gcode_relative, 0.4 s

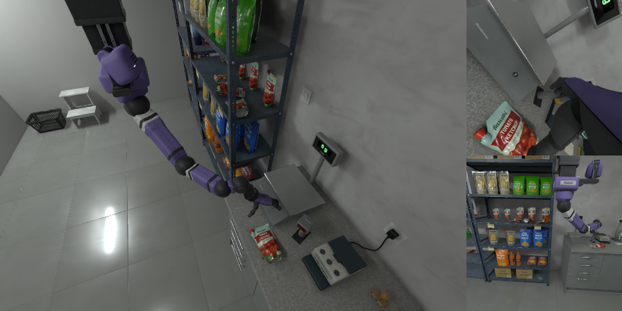R 547 445 192, 36 -5 -93, 0 100 -6, 93, tips 15 -28 112, 21 121 107, 4 122 111, -13 123 108, -30 118 85. Base. Camera 962 130 1101, -66 25 -71, 36 93 0

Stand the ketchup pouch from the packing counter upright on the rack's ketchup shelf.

M100 (base) 55.5 0.0 0.0
